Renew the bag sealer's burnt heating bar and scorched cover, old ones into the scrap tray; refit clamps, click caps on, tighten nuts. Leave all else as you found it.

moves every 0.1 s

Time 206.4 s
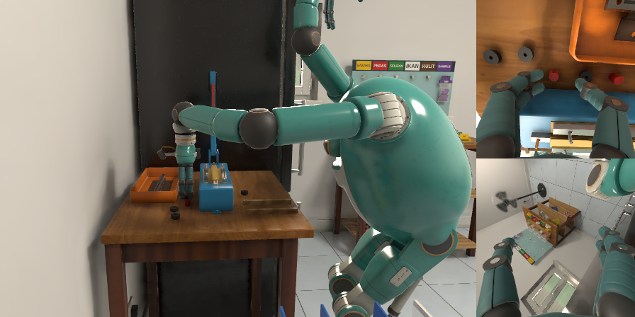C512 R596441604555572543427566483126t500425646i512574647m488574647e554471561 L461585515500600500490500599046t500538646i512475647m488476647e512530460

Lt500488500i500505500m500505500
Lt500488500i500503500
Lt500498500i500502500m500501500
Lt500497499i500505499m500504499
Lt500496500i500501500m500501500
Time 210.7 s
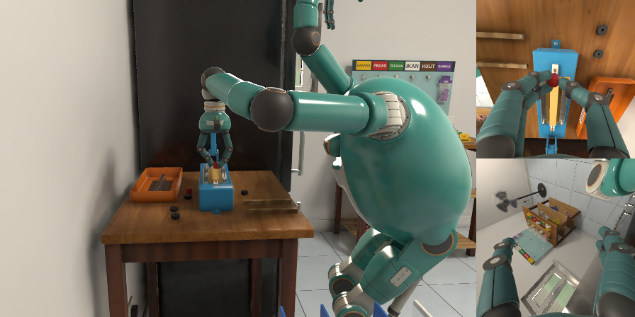C512 R596441604555571543427566483126t500425646i512574647m488574647e554471561 L483560511500600500400500491008t500512645i512486647m488488646e518518446

L499523501
L500524500
L500516500
L500508500
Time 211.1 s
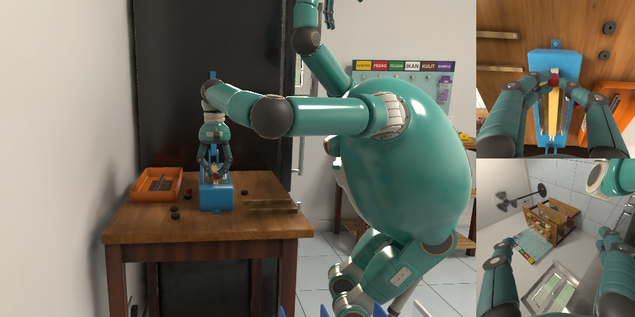C512 R596441604555571543427566483126t500425646i512574647m488574647e554471561 L483569511500600500400500491008t500512645i512486647m488488646e518522446

hold
L500500500
hold
L500501500
L500502500
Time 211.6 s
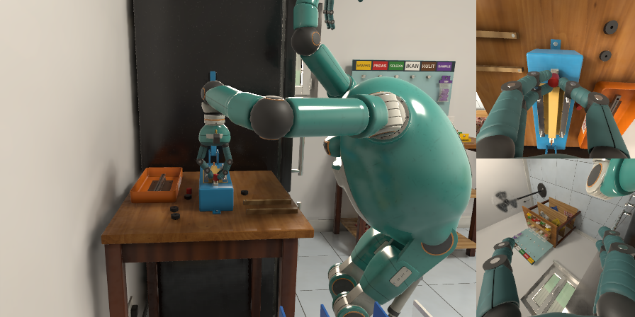C512 R596441604555572543427566483126t500425646i512574647m488574647e554471561 L483570511500600500400500491008t500512645i512486647m488488646e518522446

L500504500t500494498i500505498m500505498
Lt500498499i500502499m500502499
L500502500t500501500i500499500m500499500
Lt500502500i500498500m500498500
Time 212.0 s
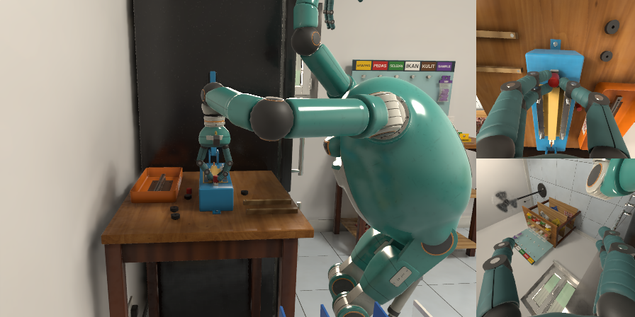C512 R596441604555571543427566483126t500425646i512574647m488574647e554471561 L483571511500600500400500491010t500514645i512485647m488487647e518523446

Lt500503500i500496500m500496500
Lt500504500i500495500m500495500
Lt500505500i500495500m500494500
Li500498500m500496500
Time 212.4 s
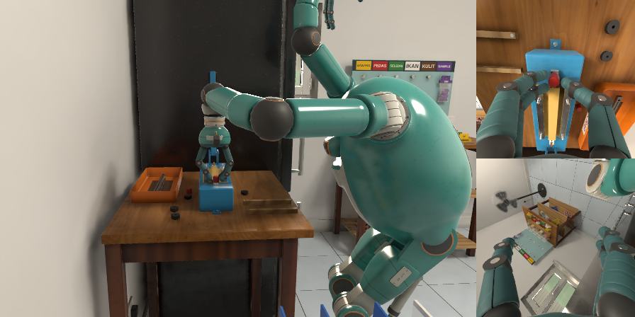C512 R596441604555571543427566483126t500425646i512574647m488574647e554471561 L483571511500600500400500491019t500518645i512481647m488482647e518523446

Lt500503500
hold
hold
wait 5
L504492500
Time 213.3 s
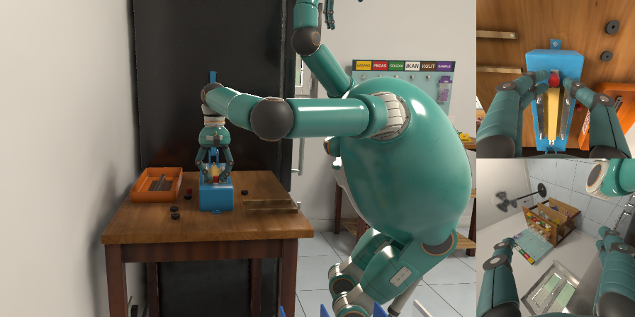C512 R596441604555571543427566483126t500425646i512574647m488574647e554471561 L483571511500600500400500491022t500520645i512481647m488481647e518523446

L508485500
L513489501
L515499501
L511505501
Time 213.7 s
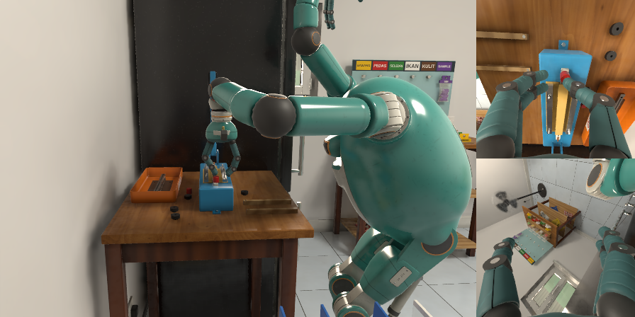C512 R596441604555572543427566483126t500425646i512574647m488574647e554471561 L488567511500600500400500491022t500520645i512481647m488481647e519521444

L504506500
L501509500
L501511500
L501514500
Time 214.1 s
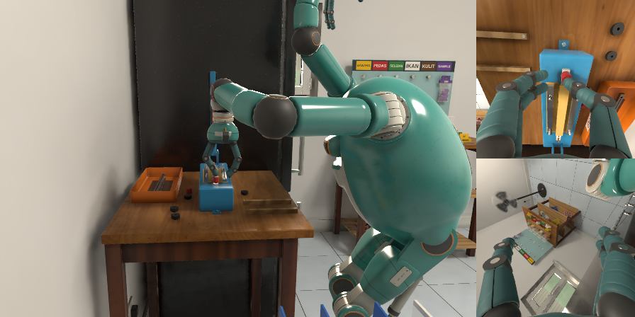C512 R597441604555572543427566483126t500425646i512574647m488574647e554471561 L488568511498600500400498490022t500520645i512481647m488481647e519521444

L502515500500500498500t500499501
L502515500
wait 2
Lt500501503
hold
Lt500502503
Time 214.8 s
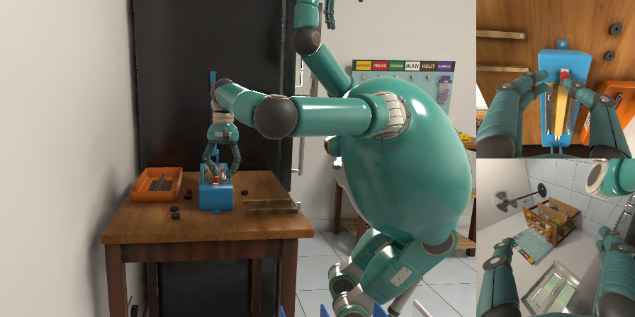C512 R597441604555572543427566483126t500425646i512574647m488574647e554471561 L488568511496600500401496490021t500519645i512481647m488481647e520521443

L503514500t500503503i500499500m500499500
L502505500t500504503
L499497500
L489499499t500503502
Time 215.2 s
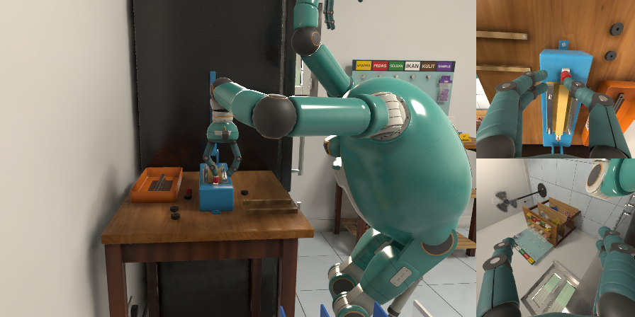C512 R596441604555571543427566483126t500425646i512574647m488574647e554471561 L488567511499600500400499490025t500522647i512480647m488480647e519521444

L482503498t500494500i500505500m500504500
L487510499t500490498m500505500
L495514500t500490498i500505500m500505500
L499510500i500506500m500505500
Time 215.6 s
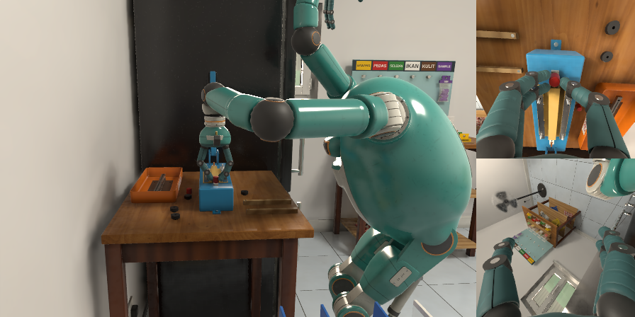C512 R596441604555572543427566483126t500425646i512574647m488574647e555471561 L483571511500600500400500490013t500514646i512484647m488485647e518523446

Lt500498499i500505500m500505500
L501501500t500496498i500502499m500501499
Lt500490496i500505497m500504498
Lt500484493i500508496m500507496
Lt500483493i500510496m500509497
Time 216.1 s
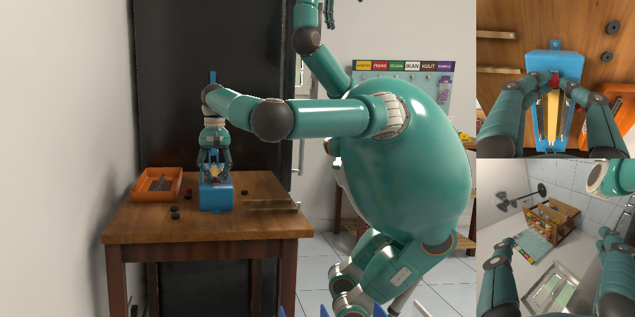C512 R596441604555571543427566483126t500425646i512574647m488574647e554471561 L483572511500600500400500490007t500512645i512487646m488488645e518523445

L501499500m500509497
L502498500
L502498500m500508497
hold
Lm500507497
hold
Lt500488495i500507497m500505498
Lt500496498i500502499m500502499
L501499500t500501500i500499500m500499500
Lt500502500i500498500m500498500
L501500500t500503500i500496500m500497500
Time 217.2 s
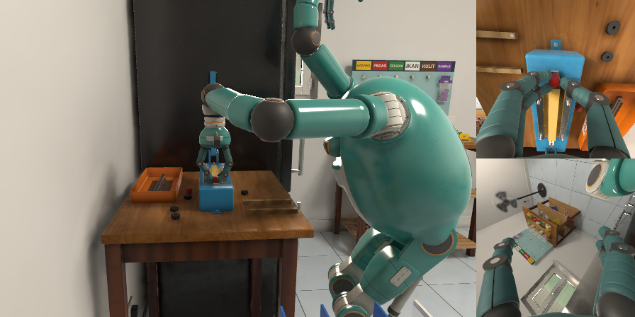C512 R596441604555572543427566483126t500425646i512574647m488574647e554471561 L483571511500600500400500490011t500515646i512486646m488487646e518523445

Lt500503500i500495500m500495500
Lt500507499i500494500m500493500
hold
Lm500496501
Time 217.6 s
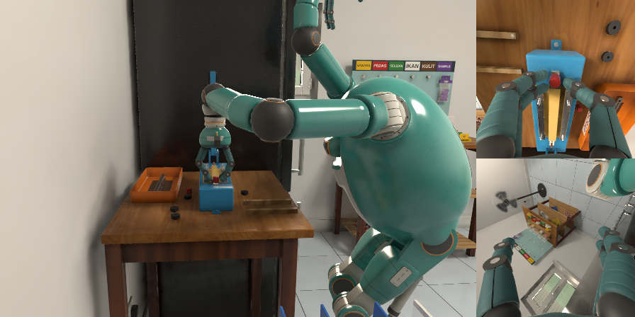C512 R596441604555572543427566483126t500425646i512574647m488574647e554471561 L483571511500600500400500490024t500521645i512480646m488481646e518523445

L499497501500503500500t500502500
L496485505500517500500
L491474512500533500500m500499500
L480478528500545500500
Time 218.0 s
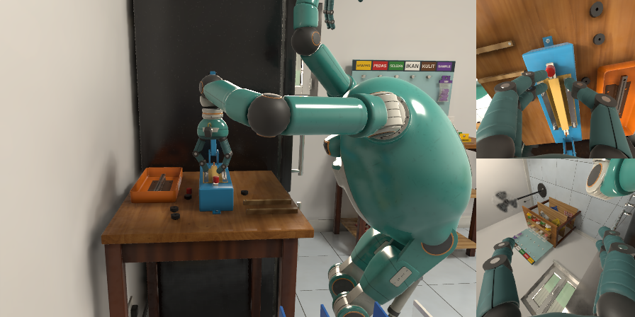C512 R596441604555571543427566483126t500425646i512574647m488574647e554471561 L480564514500600500403500523026t500522645i512480646m488479647e517521449

L469489543500551500500
L463498550500553500500
L463501550500552500500
L466510547500549501500
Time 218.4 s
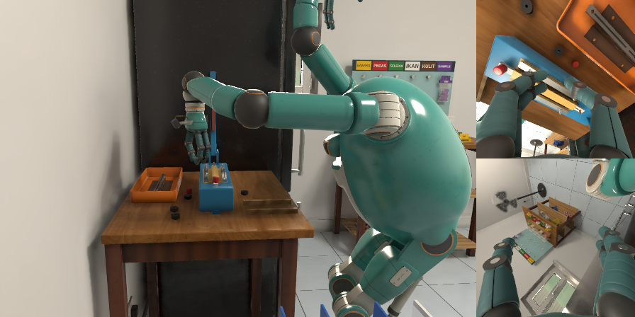C512 R596441604555571543427566483126t500425646i512574647m488574647e554471561 L465563535501600500446501584026t500522645i512480646m488479646e509520473

L469520542500543501500
L479536527500528501500
L492547511
L498543500501502501500
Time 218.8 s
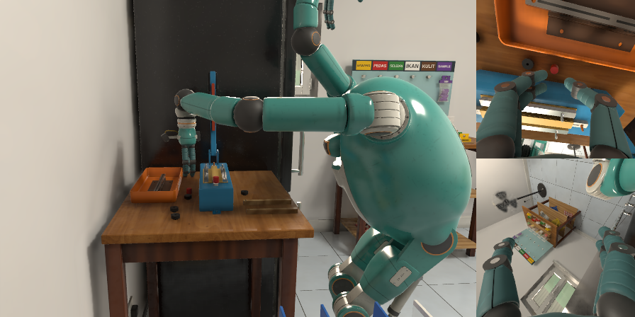C512 R596441605555572543427566483126t500425646i512574647m488574647e554471561 L458579545501600499477501597026t500522645i512480646m488479646e509525490

L500528499
L500514500
L500507501
hold
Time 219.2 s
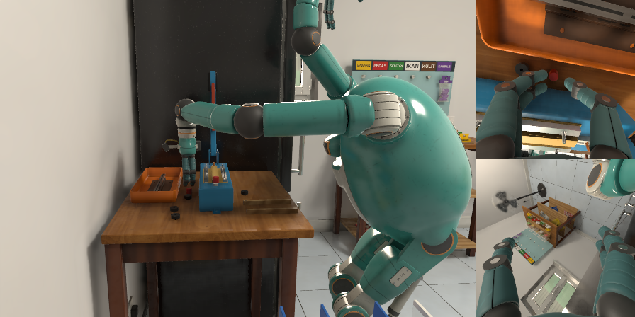C512 R596441604555572543427566483126t500425646i512574647m488574647e554471561 L458584545500600500477500597026t500522645i512480646m488479646e509529489

hold
hold
L501508499
L502515499t500496500i500503500m500504500
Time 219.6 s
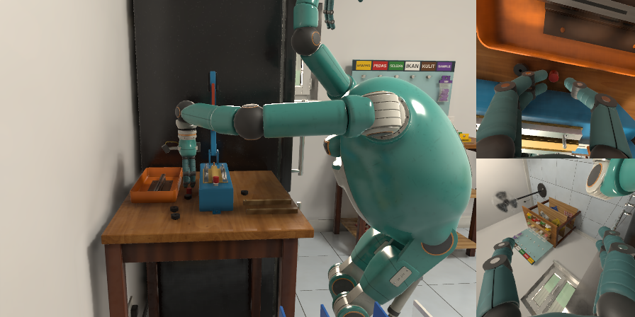C512 R596441604555572543427566483126t500425646i512574647m488574647e554471561 L458587544500600500477500597026t500522645i512480646m488479646e509529489

L501517499t500489500i500510500m500511500
L500513500t500497499i500502500m500502499
L500507500t500498500i500501500m500502500
Lt500496500i500504500m500504500
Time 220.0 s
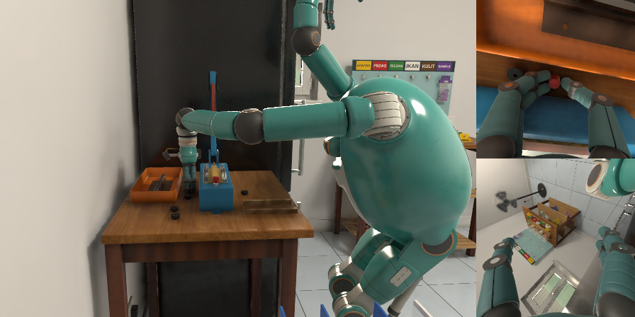C512 R596441604555571543427566483126t500425646i512574647m488574647e554471561 L458591544500600500477500597016t500517645i512484646m488484646e509532489

L500500500t500496500i500503500m500503500
Lt500498500i500502500m500502500
Lt500499500m500501500
Lt500496498i500503499m500503499
Lt500493497i500505498m500506498
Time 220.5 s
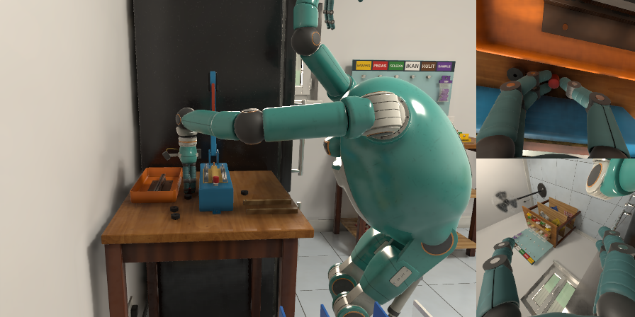C512 R596441604555572543427566483126t500425646i512574647m488574647e554471561 L458591544500600500477500597010t500514645i512486646m488486647e509532489

Lt500492497i500506498
L500498500i500506498m500507498
L500485500
L500470500
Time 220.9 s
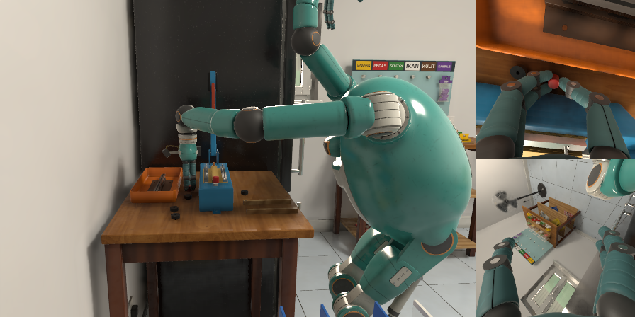C512 R596441604555571543427566483126t500425646i512574647m488574647e554471561 L458587544500600500477500597008t500513645i512487646m488488646e509531489

L499456500
L501449501499499500500t500493497
L505449506499489500500
L511456512500476500500
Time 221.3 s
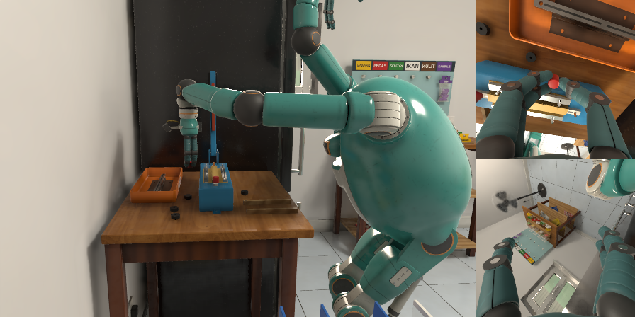C512 R596441604555571543427566483126t500425646i512574647m488574647e554471561 L460566546500600500466500594008t500513645i512487646m488488646e509521490

L518473518500463500500
L522488522500454500500
L524497525500449500500
L524499525500448500500
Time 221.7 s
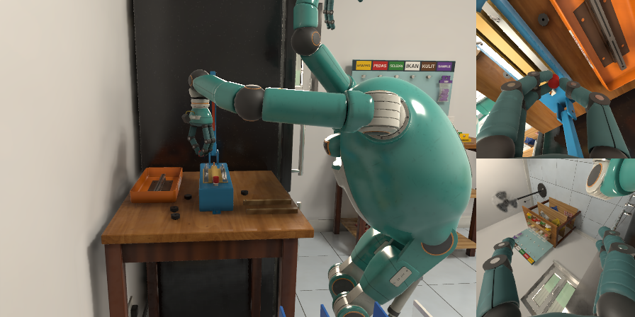C512 R596441604555571543427566483126t500425646i512574647m488574647e554471561 L469561556500600500414500552008t500513645i512487646m488488646e509517493

L523499523500451500500
L520499521500456500500
L515500516500467500500
L509500510500478500500
